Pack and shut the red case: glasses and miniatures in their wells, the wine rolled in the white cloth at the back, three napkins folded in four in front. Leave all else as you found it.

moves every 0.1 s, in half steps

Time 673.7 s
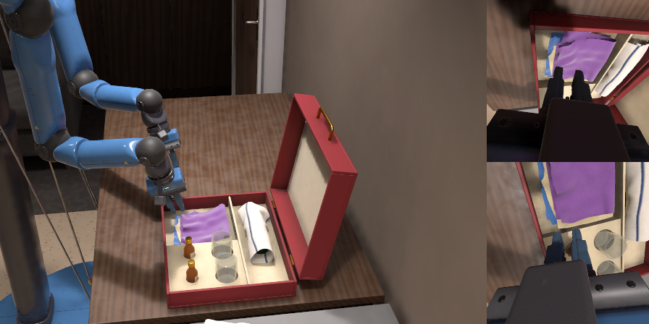C532 R463752595523594524595473515014e378712613 L456752637530592474595473514016e378708704

B497486500
B495477499
B494469499
B493463499
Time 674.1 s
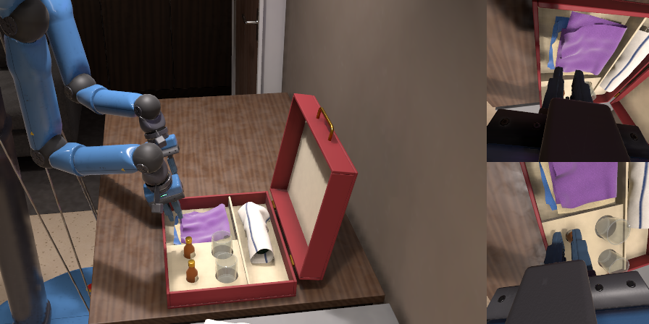C532 R462752584523594524595473515014e377712604 L456752626530592473595473514016e378708695

B492458499
B491458498
B491459499
L499500503 B492462499
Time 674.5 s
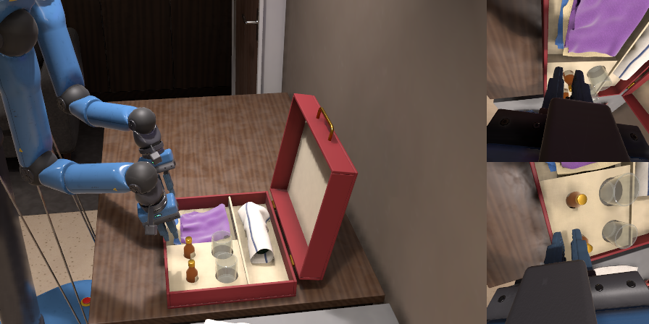C532 R461752564523594525595473514014e376712585 L455752606530592474595473514016e377708676

R500498504499500498500 B494467499
B495475499
B497484500
R500498504 B499493500
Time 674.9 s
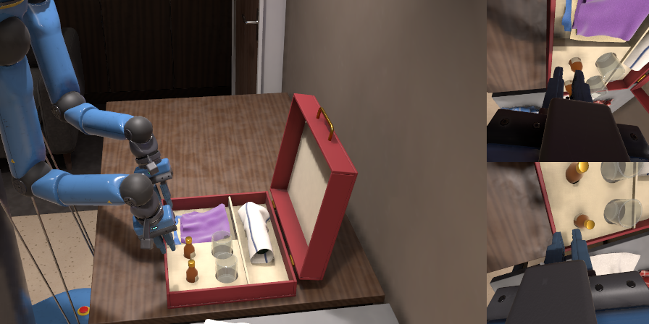C532 R461752554524594525595472514014e375712573 L455752596530592474595473514016e377708664

hold
hold
hold
hold
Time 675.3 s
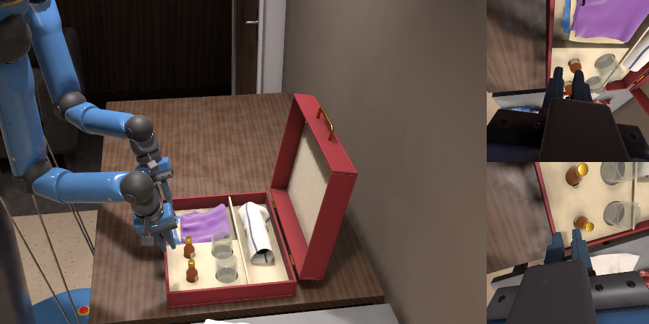C532 R461752555524594524595472514014e375712573 L455752597530592473595473514016e377708664

hold
hold
hold
hold
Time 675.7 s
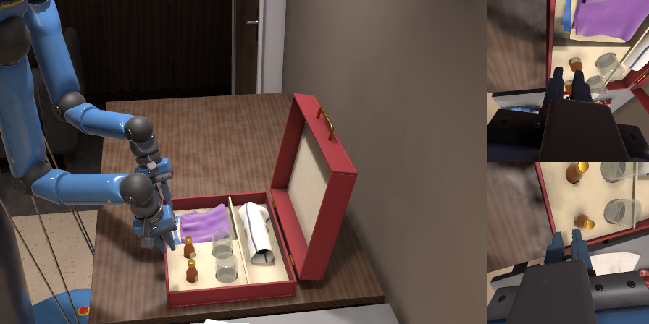C532 R461752554524594524595472514014e375712573 L455752596530592473595473514016e377708664

hold
R512484508499500498500 L497494514
R525468516499502496500 L492488529500500500503
R540454525497502493500 L490482545
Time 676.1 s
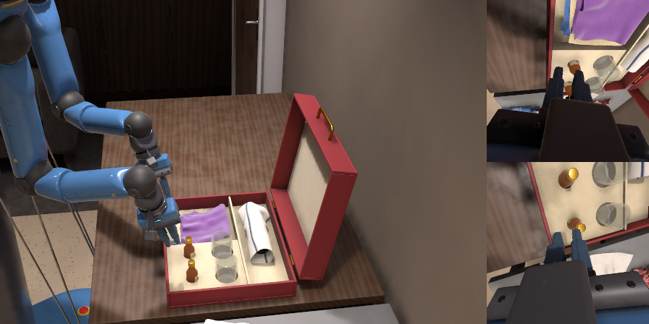C532 R463749556525594524595471514014e377712572 L454751599530592473595473514016e375709666

R549442532496502491503 L489480556500500500504
R552436535496502491500 L487480561
R552436535495502491504 L485482562
R552438535495502491500 L485486562504504500500
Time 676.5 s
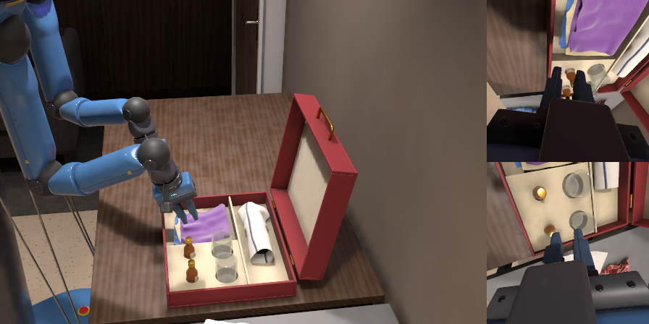C532 R476734565532593519593465514018e384711571 L451746614530592473595473513020e369711672

R552438535496502491500 L485490562506508500500
R554436533496502491500 L483492560509510501500
R552436534496502491500 L481494561511514500503
R552438535496502491500 L482498563511514502500
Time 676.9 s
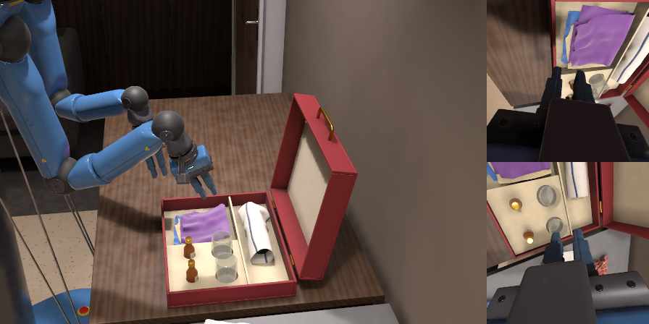C532 R488720572539591515590459513018e395709571 L447745628527593477596472503020e363711677

R552438535496502491503 L482500565511514502500
R552436534496502491500 L482500565513514499500
R552436534496502491504 L480502566513514499500
R552436535496502491500 L480500564511514502500
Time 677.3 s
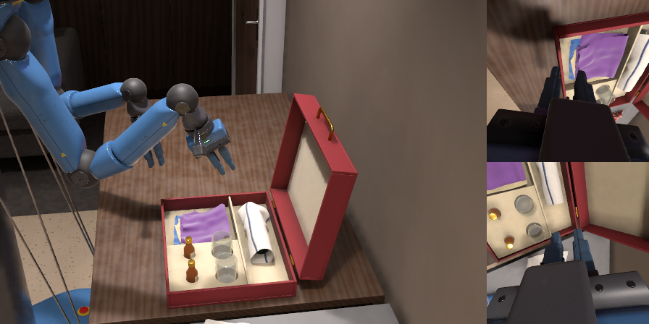C532 R499706580546588512587453513022e408705573 L443745642525595482596473490023e357712680

R552438535496502491506 L482500563511514502500
R554440535496502491500 L482500563513514499500
R558442533496502491500 L482500565513514499500
R562450532497502493500 L480500566511514502500
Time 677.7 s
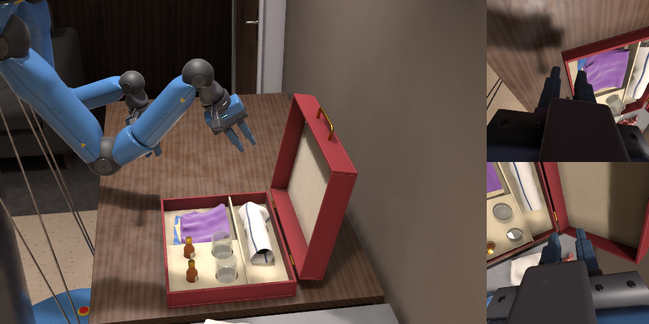C532 R512693587551585509584448513024e421698577 L439745656523597488594475477023e351711682

R566460532498502494500 L482500563511514502500
R572468532500500496500 L482500563513514501500
R576474530 L482498565513514499503
R578478530501500497500 L482498565511514500500
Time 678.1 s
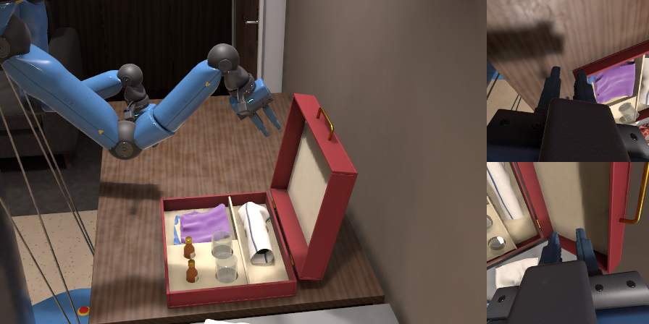C532 R526687593553584508583446513024e434689581 L435745669521597493591477466023e346711681

R580480529500500496500 L482500563511514502500
R580478529500500496500 L480500564513514501500
R580478529500500496500 L480500566513514499500
R578478530 L482498565513514499500
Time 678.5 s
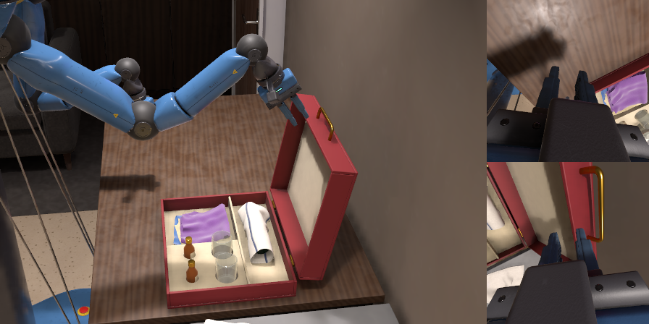C532 R544683600555583508582444513024e445677585 L431744683521598499587481454026e342710679

R575480529500500496500 L483498560511514502500
R562484521 L487500548509512501500
R542490514 L491500533506508500500
R520494507 L494498517
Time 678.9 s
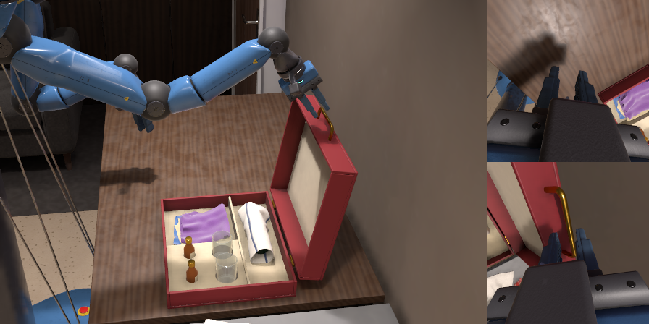C532 R558679605556582508581443513024e453664587 L428744694520598503582485445026e341710676

L498498505503500501500
hold
hold
hold
L500500500
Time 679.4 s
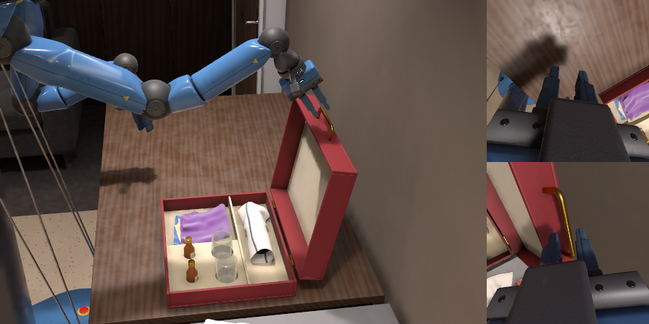C532 R558679605557582509581443513024e453664588 L428744695520598504583486445026e341710676

R502500499
hold
hold
hold
R504506500
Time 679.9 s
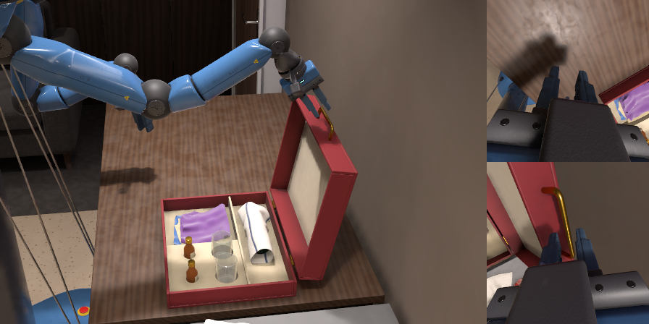C532 R558679605557582509581443513024e453664587 L428744695520598504583486445026e341710677

R509514501500500500497
R513520501
R518524502
R520526503
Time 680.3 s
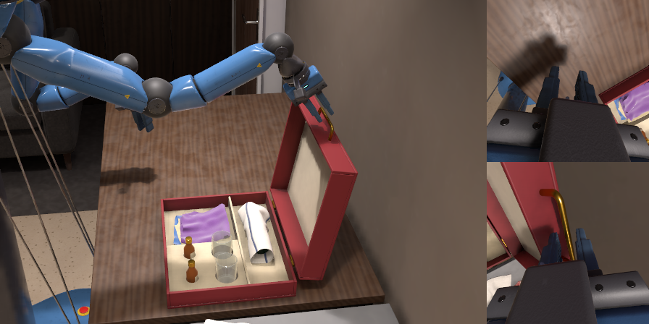C532 R561684606556582508581443513024e454662588 L428744695520598504583486445026e341710677

R519524504
R513518501
R507512502
R504504500
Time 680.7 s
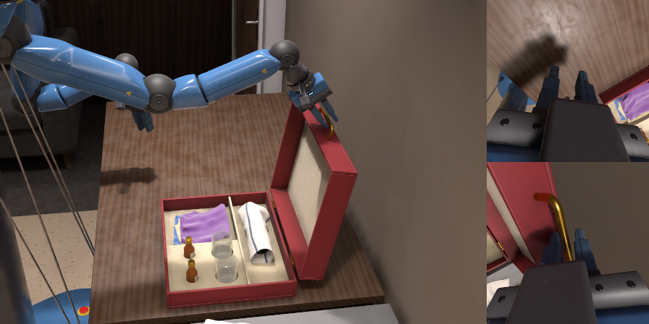C532 R564688606556582509581443513021e455660588 L428744695520598504583486445026e341710677

hold
hold
hold
R498500501500500500495
hold
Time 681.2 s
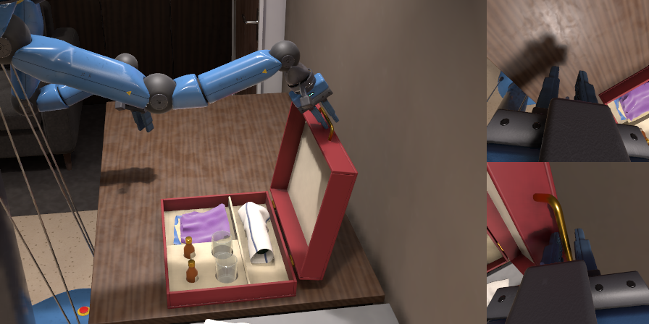C532 R565688606556582509581443513021e455660588 L428744695520598504583486445026e341710676

hold
hold
hold
R500498500500500500495
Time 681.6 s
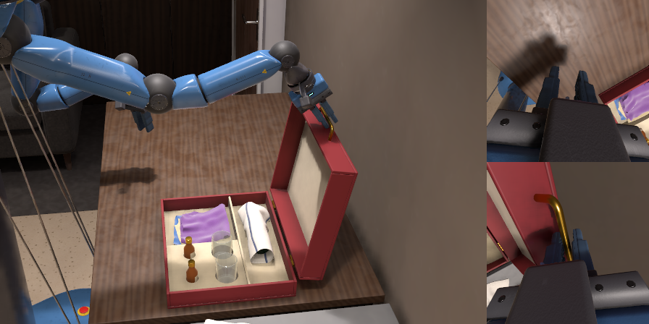C532 R564688606556582508581443513016e455660588 L428744695520598504583486445026e341710677

hold
R502498499500500500497
hold
R502496499501500497497
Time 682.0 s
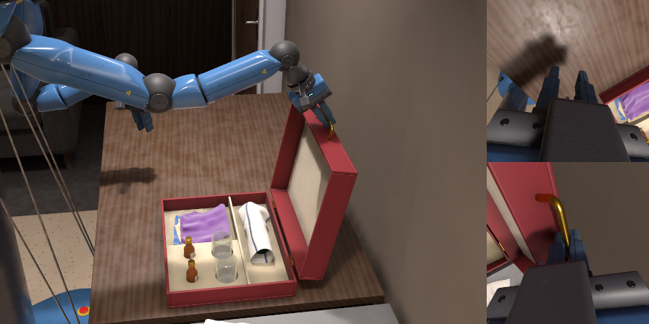C532 R564688606556582508581443512009e455660588 L428744694520598504583485445026e341710677

hold
hold
hold
hold
R497496499
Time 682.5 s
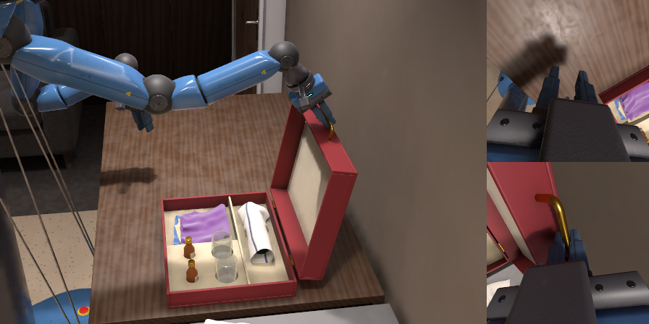C532 R564688606557582509581443512009e455661588 L428744695520598504583486445026e341710677

R490494497
R481492496
R473490496499498498500
R464488495
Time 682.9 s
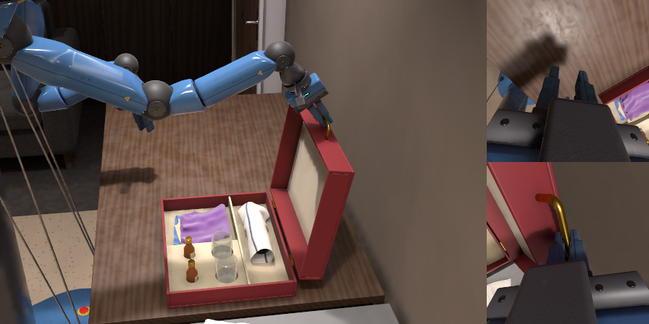C532 R562688606557582509581442512009e452665587 L428745695520598504583486445026e341710677

R457488493499500498500
R452488493499500496500
R445486491
R438488490499498498500
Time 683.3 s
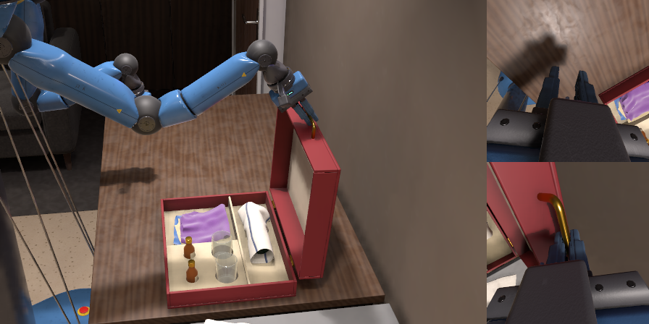C532 R552686604559580509579440512009e446675586 L428744695520598504583486445026e341710676

R434490489500500496500
R429494489499500496500
R427496490499500496500
R429500489
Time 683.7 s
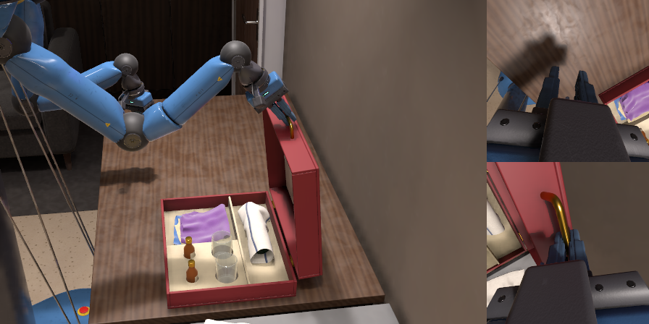C532 R536685602562578509577437511009e436686585 L428744695520598504583486445026e341710676

R429502489501498497500
R431506488500498496500
R431508488
R429512489499500498500
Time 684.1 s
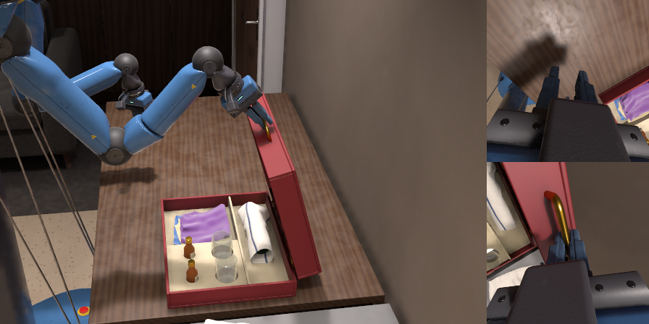C532 R521687599564576510575435511009e425696583 L428744695520598504583486445026e341710677

R432514490499500496500
R432518490499500496500
R434522489499500498500
R434524489499500498500
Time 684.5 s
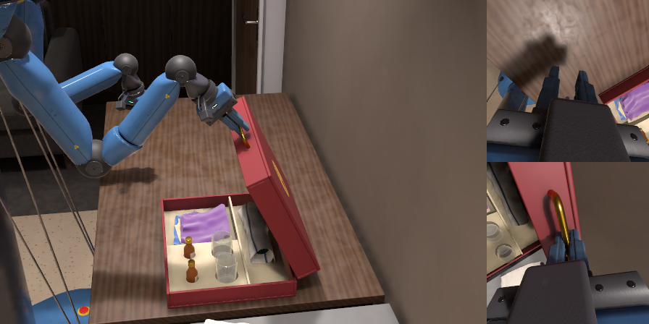C532 R506691597566574510573433511009e411703581 L428744694520598504583486445026e341710676

R436528490499500498500
R438530490501500497500
R439532492501500497500
R441536491500500496500
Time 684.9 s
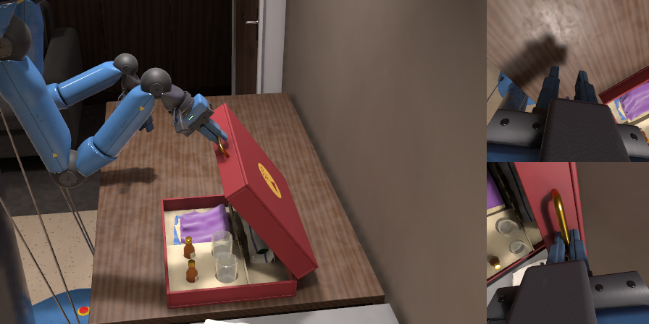C532 R493697595569572510571431511009e395709577 L428744695520598504583486445026e341710676

R443538490
R443540492499500498500
R445542491501500497505
R448544492500500496500
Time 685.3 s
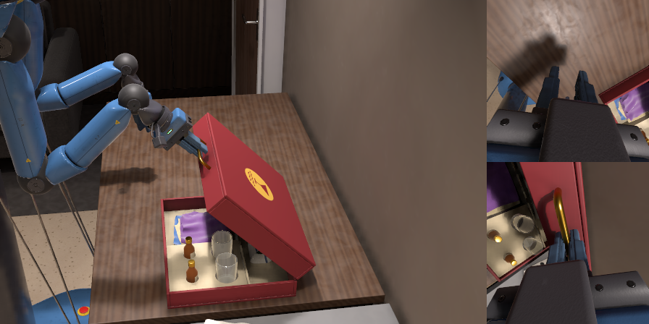C532 R482705593570570511569429511009e375712574 L428744695520598504583486445026e341710676

R450546492
R450550494501500497500
R454550492501500497500
R457552493500500496500
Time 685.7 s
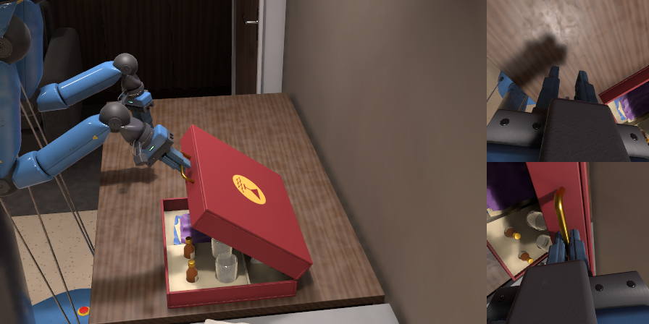C532 R469717591572568511567427511009e356710569 L428744694520598504583486445026e341710676

R458554493500500496500
R459556494501500497500
R462556496501500497500
R464558495500500496500
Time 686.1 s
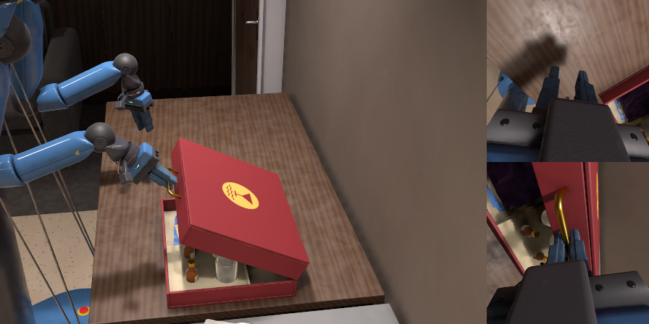C532 R461728590574566511565425510009e340705565 L428744694520598504583485445026e341710676

R466560496502500495500
R470560494
R473560496501500497500
R475556497501500497500
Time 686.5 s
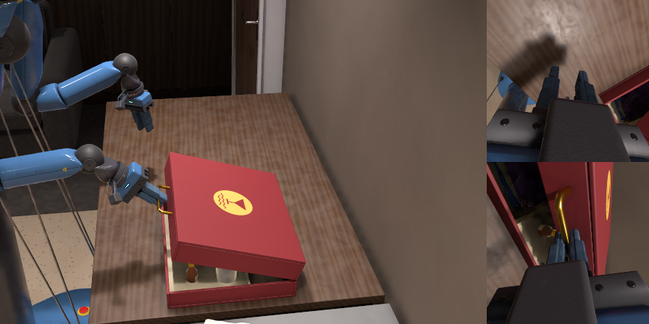C532 R454743589577563511562422510009e331700563 L427744695520598504583485445026e341710677

R480552497501500497500
R484544498501500497500
R487538499
R489532500502500499500
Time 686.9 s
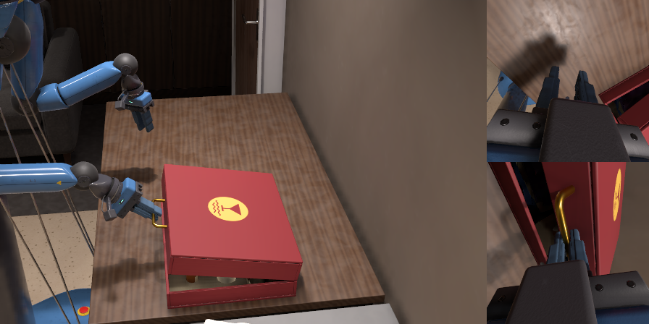C532 R450754588578561512561421510009e329699561 L428744695520598504583486445026e341710676

R491526499
R494518500
R496512500
hold
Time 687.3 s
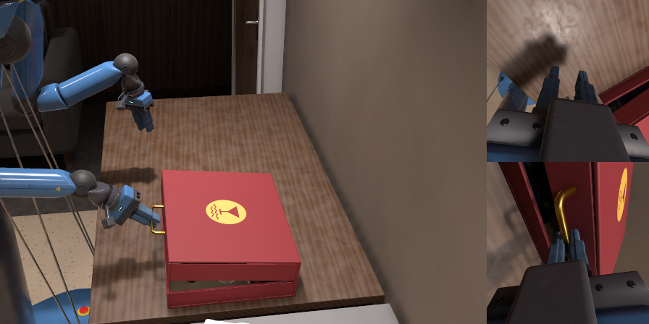C532 R449758588578561512560421510009e329699561 L428744695520598504583486445026e341710676

R498500501
hold
hold
R498502501
R496510500501500497500
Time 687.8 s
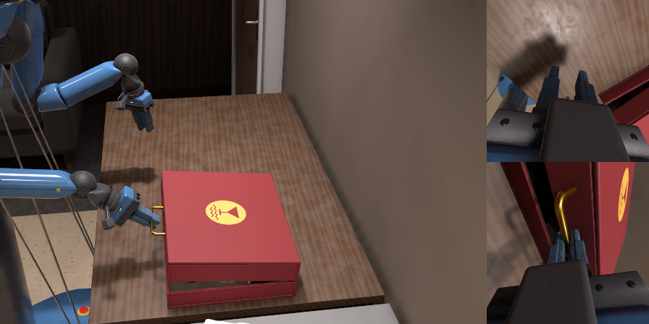C532 R449759588578561512560421510009e329699561 L428744694520598504583486445026e341710676

R496516500
R496520500
R496520500
R496522500
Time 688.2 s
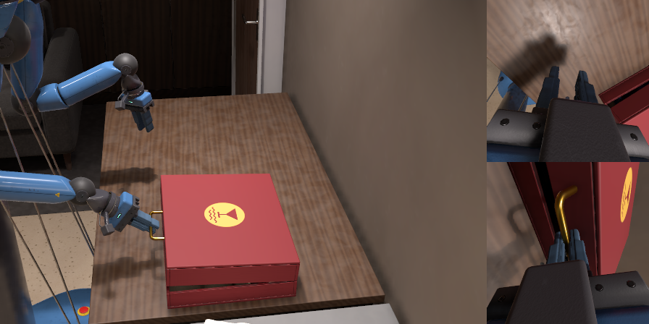C532 R448764588579560512559420510009e330699561 L428744695520598504583486445026e341710677

R496520500502500499500
R496516500501500497500
R496514500
R496512500
